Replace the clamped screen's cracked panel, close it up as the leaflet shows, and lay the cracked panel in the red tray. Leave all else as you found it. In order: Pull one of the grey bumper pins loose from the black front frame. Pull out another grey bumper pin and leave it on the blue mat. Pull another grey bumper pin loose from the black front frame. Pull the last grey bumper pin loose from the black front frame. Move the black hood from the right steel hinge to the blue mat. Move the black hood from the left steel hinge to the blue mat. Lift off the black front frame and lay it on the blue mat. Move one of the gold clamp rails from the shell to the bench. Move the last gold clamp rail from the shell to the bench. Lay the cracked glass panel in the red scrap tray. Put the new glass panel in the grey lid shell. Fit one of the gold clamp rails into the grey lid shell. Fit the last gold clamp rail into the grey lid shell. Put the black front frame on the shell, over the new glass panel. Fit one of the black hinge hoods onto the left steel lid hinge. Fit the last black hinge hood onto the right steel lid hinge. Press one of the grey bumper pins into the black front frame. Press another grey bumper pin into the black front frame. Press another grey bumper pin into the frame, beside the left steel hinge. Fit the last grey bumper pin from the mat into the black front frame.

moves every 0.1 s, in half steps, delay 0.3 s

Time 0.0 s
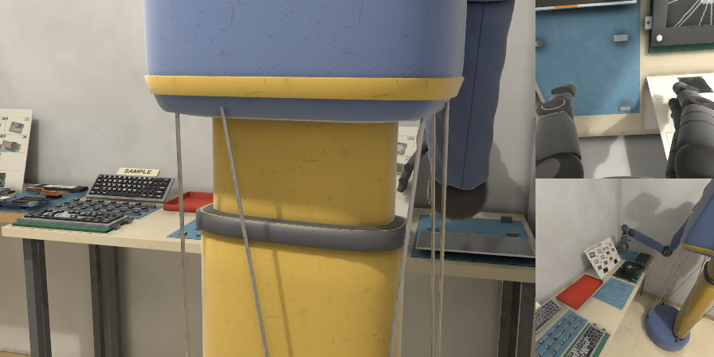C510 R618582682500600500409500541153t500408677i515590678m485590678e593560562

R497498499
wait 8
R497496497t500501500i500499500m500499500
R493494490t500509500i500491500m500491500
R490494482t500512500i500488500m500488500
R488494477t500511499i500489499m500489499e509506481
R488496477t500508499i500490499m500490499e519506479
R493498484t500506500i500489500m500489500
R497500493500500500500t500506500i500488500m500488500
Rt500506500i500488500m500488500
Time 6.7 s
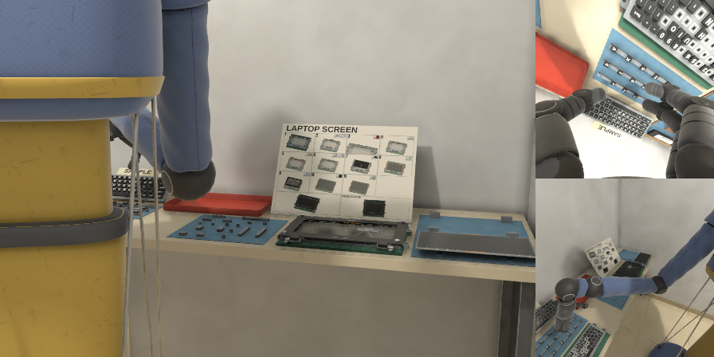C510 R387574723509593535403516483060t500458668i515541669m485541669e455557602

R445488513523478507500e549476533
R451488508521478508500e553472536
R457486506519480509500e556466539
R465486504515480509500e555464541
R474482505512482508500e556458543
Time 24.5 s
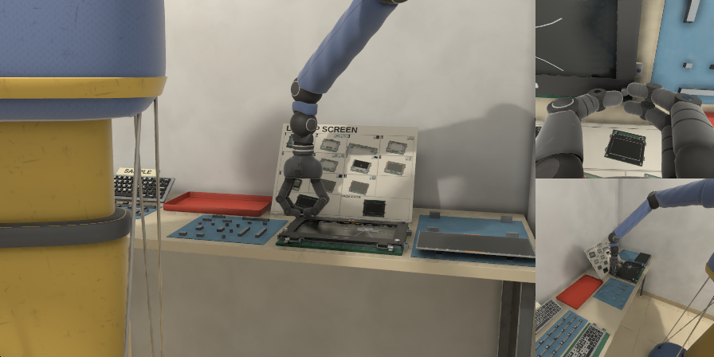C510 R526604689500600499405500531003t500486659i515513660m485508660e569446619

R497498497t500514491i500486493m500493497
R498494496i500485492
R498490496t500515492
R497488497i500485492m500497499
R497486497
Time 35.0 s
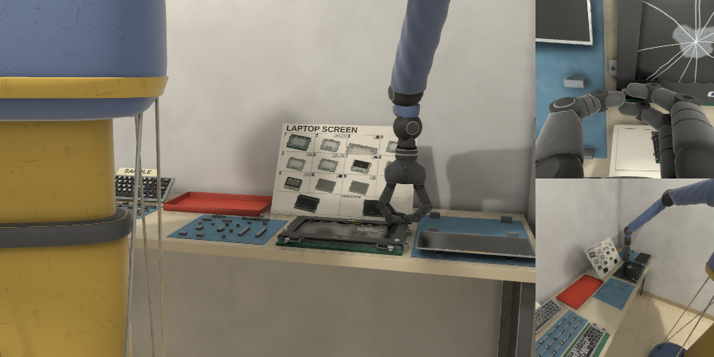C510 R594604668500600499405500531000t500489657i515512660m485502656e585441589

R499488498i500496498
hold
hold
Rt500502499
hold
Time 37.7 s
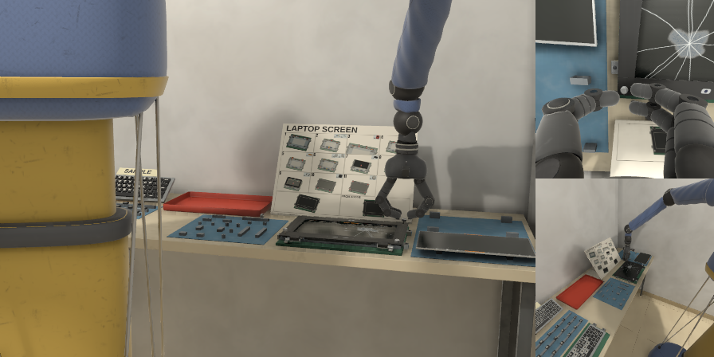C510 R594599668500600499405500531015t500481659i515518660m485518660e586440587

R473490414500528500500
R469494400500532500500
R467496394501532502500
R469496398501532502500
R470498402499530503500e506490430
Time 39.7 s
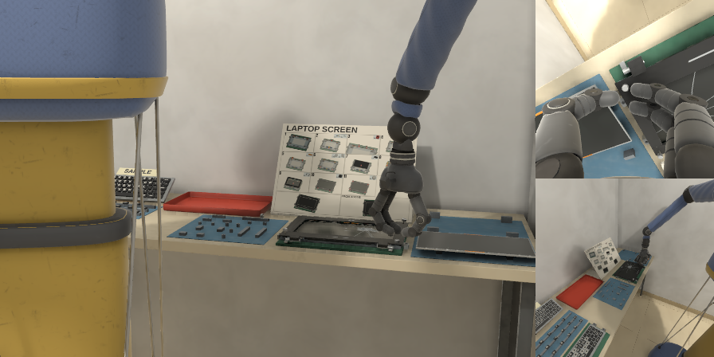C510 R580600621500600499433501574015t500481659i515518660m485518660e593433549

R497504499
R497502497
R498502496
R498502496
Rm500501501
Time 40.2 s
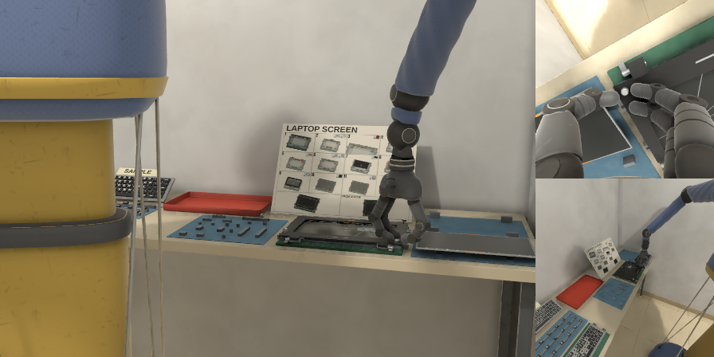C510 R580604622500600499433500574015t500481659i515518660m485518660e593434552

Ri500501501
hold
Rt500504501i500497501m500497501
Ri500496501m500496501
Rt500504500i500496500m500496500
R498502496500500500500t500504500i500495500m500495500
R498502496i500495500m500495500
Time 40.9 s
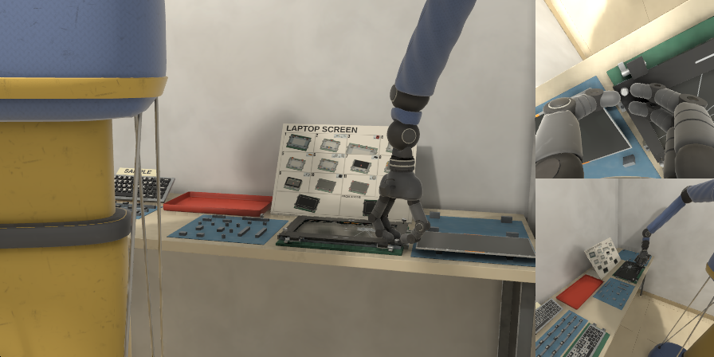C510 R580604622500600500433500574011t500483658i515516660m485516660e593434552

Rt500498500
Ri500501500m500496500
Rt500503498i500498499m500499499
Rt500509495i500495497m500496497
Rt500514492i500490495m500493495
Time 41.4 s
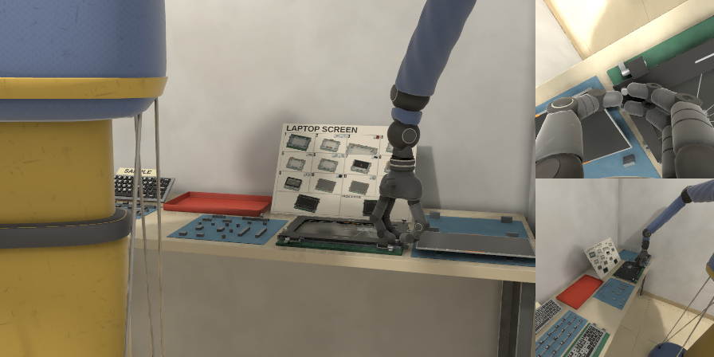C510 R580604622500600500433500574004t500485659i515512660m485510660e593434552

R498500496t500515492i500488494m500491495
R498496496i500487494
R498490496t500510495i500487495m500497500
R498488496t500508496i500488496m500499501
R498486496t500506497i500490496m500500501
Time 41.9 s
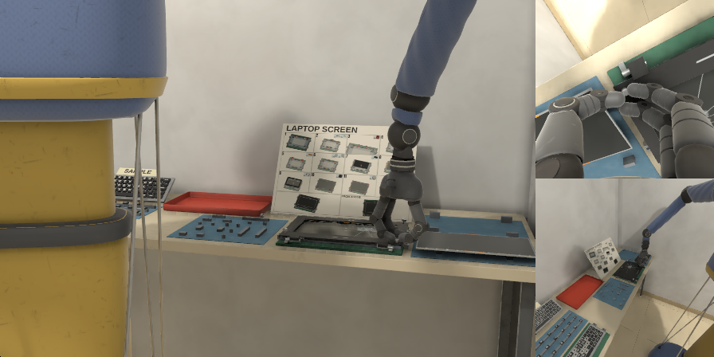C510 R580604622499600500433500574000t500489657i515513659m485502655e593434552

R498486496t500503497i500492496m500502501
R498486496t500501498i500494497m500504502
hold
hold
hold
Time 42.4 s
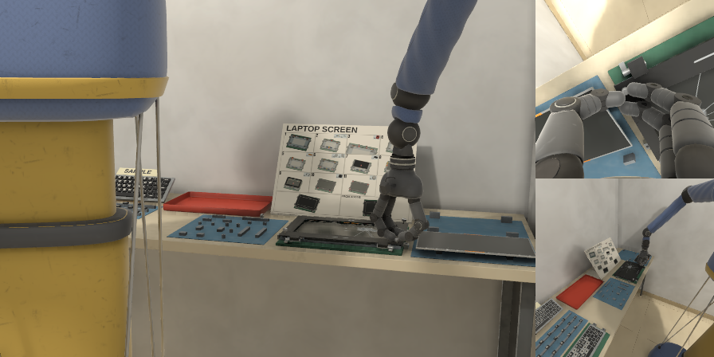C510 R580603622500600500433500574000t500489659i515512661m485503657e593434551

Rt500502499i500495498
hold
Rt500502499
hold
hold
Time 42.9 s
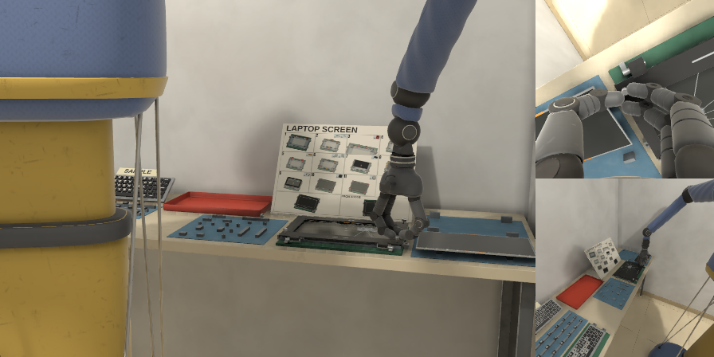C510 R580602622500600500433500574000t500488658i515512660m485506659e593433550

Ri500497498
Rt500501500i500499500
Rt500499500i500501500m500501500
Rt500498500i500502500m500503500
Rt500496500i500503500m500504500
Rt500495500i500504500m500505500
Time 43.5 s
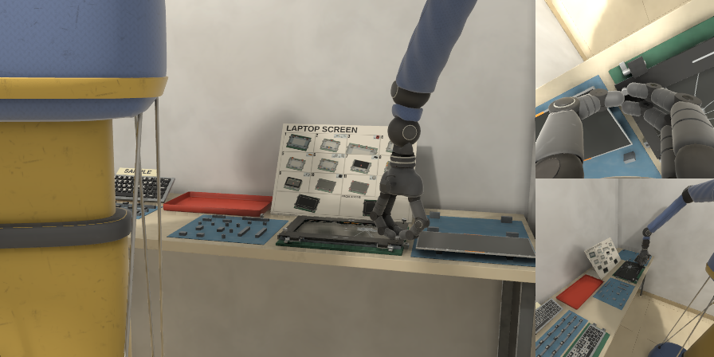C510 R580602622500600500433500574000t500488659i515512660m485506659e593434550

Rt500495500i500505500m500508501
Ri500503500m500507501
Rm500505501
Rm500503501
hold
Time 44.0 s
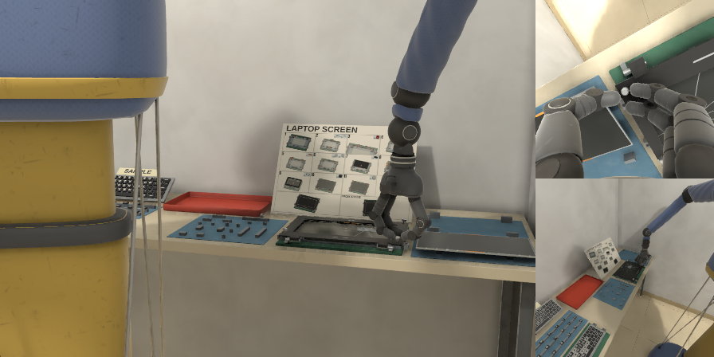C510 R580602621500600500433500574012t500481659i515518660m485514659e593434550

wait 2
R499486498
R497478497500498500500t500496500i500504500m500504500
R493476494500492500500t500494500i500506500m500507500
R489480494500486500500
R482480493500476500500
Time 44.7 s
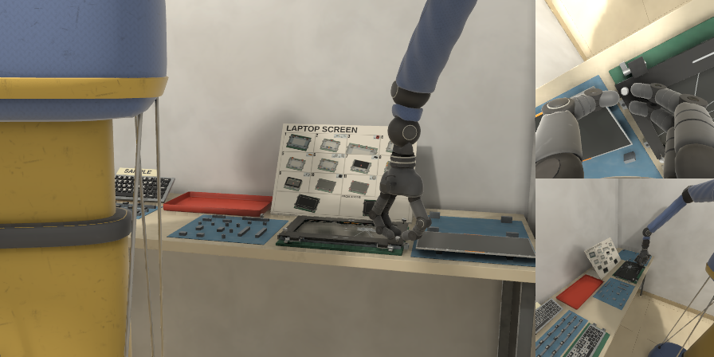C510 R580602621500600500433500574015t500480659i515518660m485518660e593433549

R476482491500470500500
R473486488500466500500
R471490489500464500500
R468494488500464500500
R469498489500466500500
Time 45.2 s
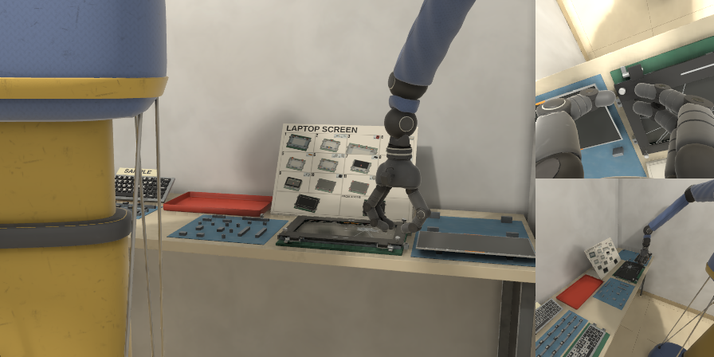C510 R577596620500600500422500562027t500475659i515524660m485524660e593432545

R476502491500472500500
R482506493500478500500
R489510494500488500500
R494514496
hold
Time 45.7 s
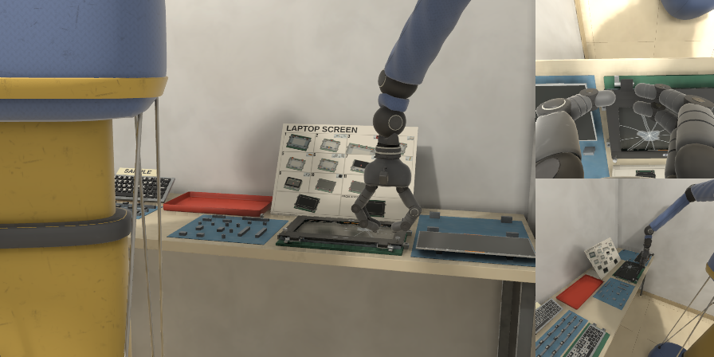C510 R570596618500600500407500536028t500474659i515524660m485525660e593431545

hold
R498496496
hold
hold
hold
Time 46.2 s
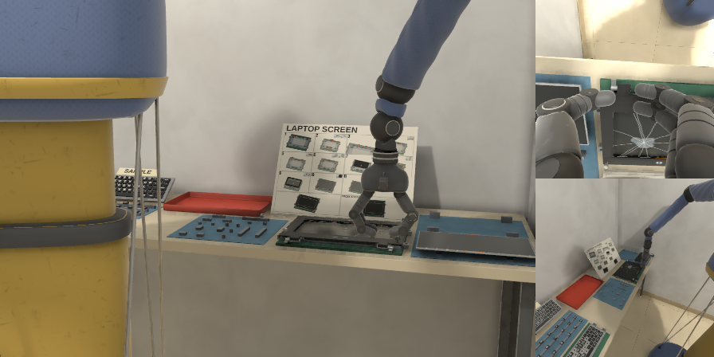C510 R569599617500600499405500531028t500474659i515524660m485525660e593432548

R499506498
R500514500500498500500
R499518498
R499516498
R499512498
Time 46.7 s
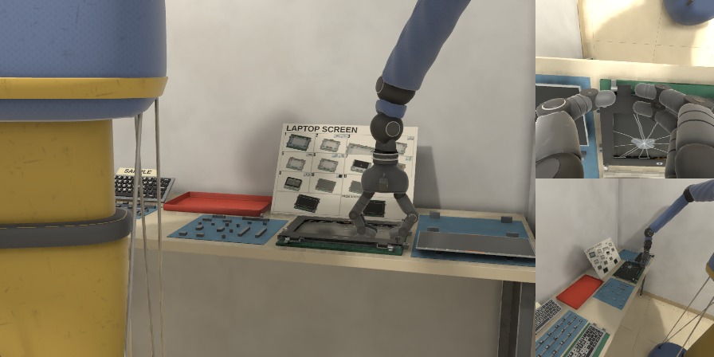C510 R569600617500600499405500531028t500474659i515524660m485525660e593432548

R499508498
hold
hold
Rt500506500i500495500m500497501
Rt500507500m500496501
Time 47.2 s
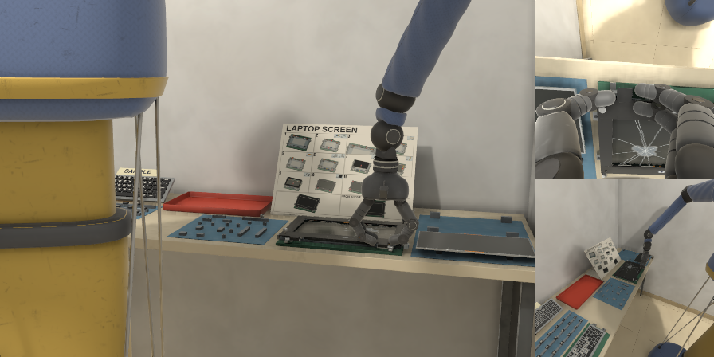C510 R569604617500600499405500530027t500474659i515524660m485524659e593433552

Ri500495500m500496501
Rt500503500i500494500m500496501
Rt500498500i500495500m500495501
Ri500500499m500495500
Rt500500499i500498499m500500499
Rt500503498i500497498m500499499
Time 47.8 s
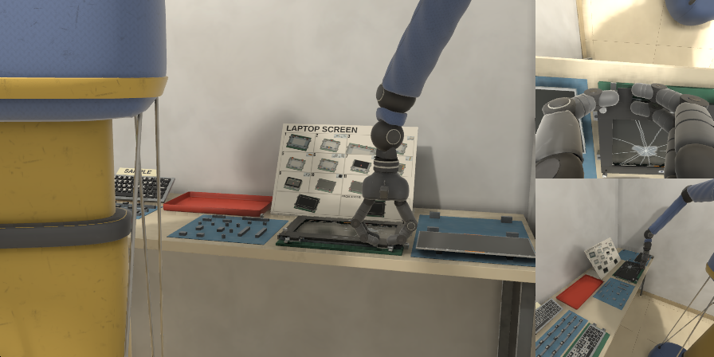C510 R569604617500600500405500530017t500480659i515519661m485520660e593433552

Rt500504498i500496499m500498499
Ri500497499
hold
R499490498
R499480498
R496472500500498500500i500496498m500497499
R490470507500494500500
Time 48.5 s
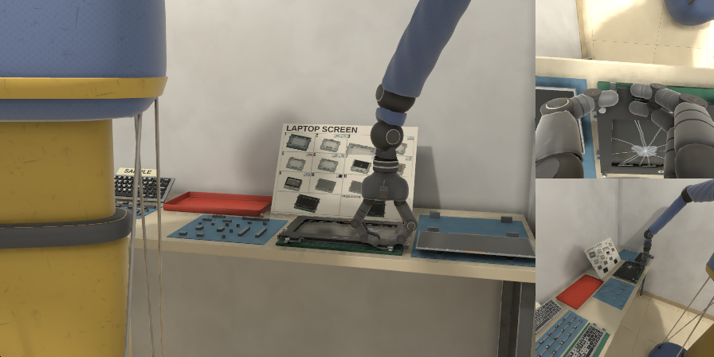C510 R569604617500600500405500530017t500479659i515518660m485518660e593433552

R478468520500486500500t500505498i500495498m500496499
R468468531500478500500
R458472544500470500500t500506497m500495498
R454480549500466500500t500507497i500494498
R446488556500464500500
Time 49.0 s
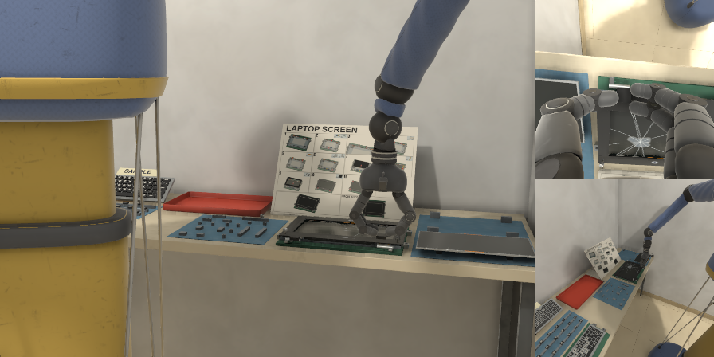C510 R567598619500600500403500525016t500479659i515517660m485518660e593432549

R444494557500462500500
R442498562500462500500
R441498561500462500500
R441496561500462500500
R443496560502462499500
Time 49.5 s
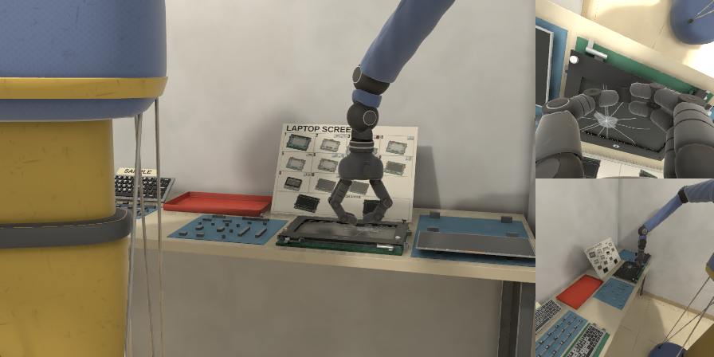C510 R555594633499600500400499495016t500479660i515517661m485518660e592435561

R443496560502462499500e480516574
R443498560500462500500e477514578
R442496562500462500500e475510578
R443496560500462500500
R443496560502462499500
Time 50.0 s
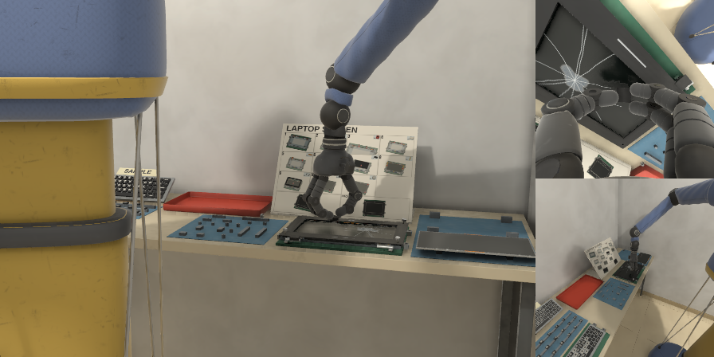C510 R541594649500600500408499461016t500479660i515517661m485518660e588439579

R443496560502462499500
R441496561502462499500
R441496561500462500500
R447498554500462500500
R452500549500462500500e464504564
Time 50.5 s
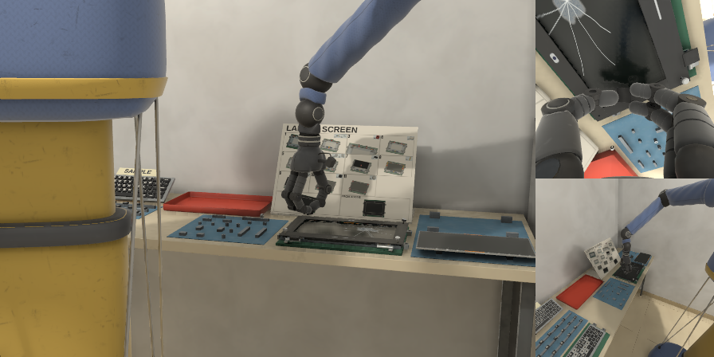C510 R526594666500600500427500432016t500479660i515517661m485518660e581442599

R452510549502462499500e458508569
R449522553502466499500
R455524546502472499500
R470520531500480500500
R484518513500488500500
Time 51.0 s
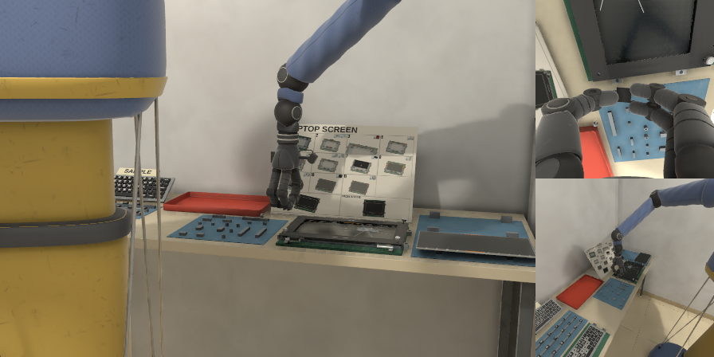C510 R513595681500600499455499411016t500479660i515517661m485518660e571444616

R492516501t500508495
R499508498
R499500498
hold
hold
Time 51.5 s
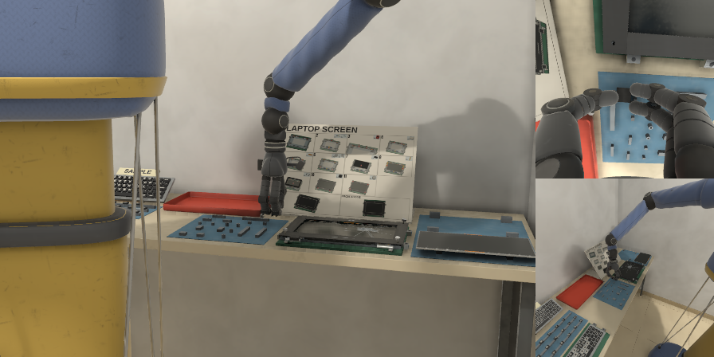C510 R506601688500600499470499405016t500479660i515517661m485518660e564448626

R497506499
R499514498
R499518498
R499516498
R498512496
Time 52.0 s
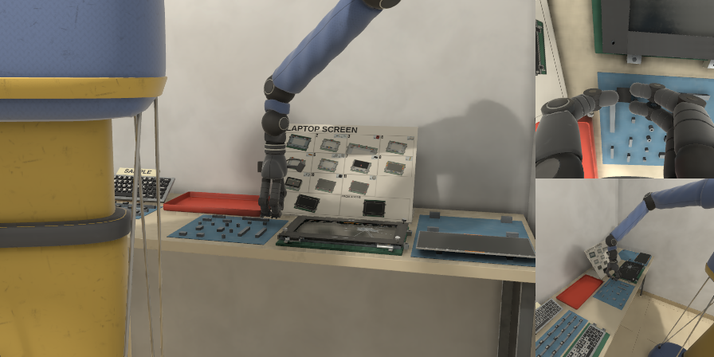C510 R506603688500600499470499405016t500479659i515517661m485518660e564449627

R498506496
R499502498
R499504498
hold
hold
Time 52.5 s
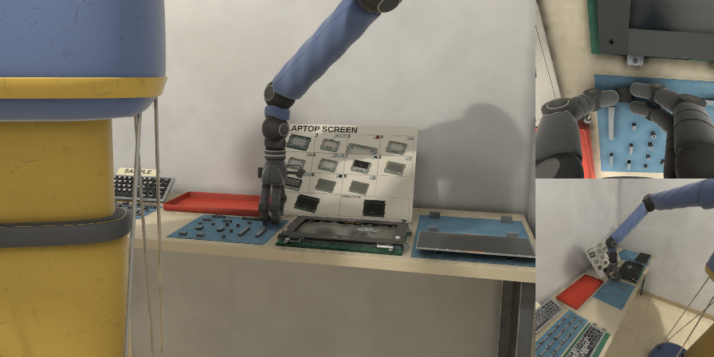C510 R506607688500600499470499405016t500479659i515517661m485518660e563451627

hold
Rt500505497i500495498m500496498
Rt500502499i500498499m500498499
R499502498t500499500i500501500m500501500
Rt500498500i500502500m500502500
Rt500496500i500504501m500504501
Rt500495500i500505501m500505501
Ri500508500m500508502
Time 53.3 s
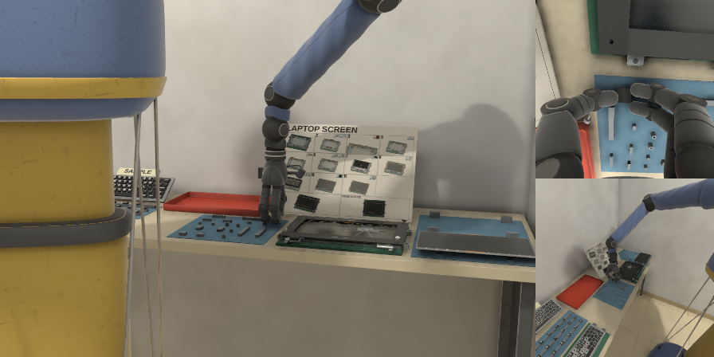C510 R506607688500600499470499405017t500479659i515518660m485518659e563451627

Ri500505500m500509502
Rm500509503
Rm500508503
R498496495m500508504
R498488495
